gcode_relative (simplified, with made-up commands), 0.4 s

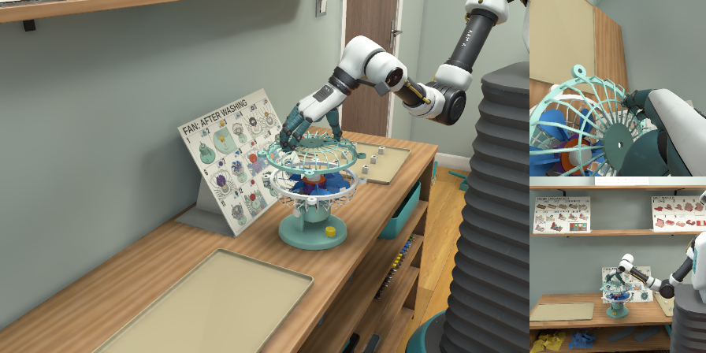R 536 -332 237, -5 -22 -97, 96 -28 1, 96, tips 15 -20 119, 21 113 120, 4 113 122, -12 109 120, -28 104 102. Base. Camera 1330 348 627, -63 -66 -41, -72 69 -2

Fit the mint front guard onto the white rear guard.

G91 G1 X-0.2 Y-0.9 Z-0.2
M100 (base) 0.4 0.2 0.0
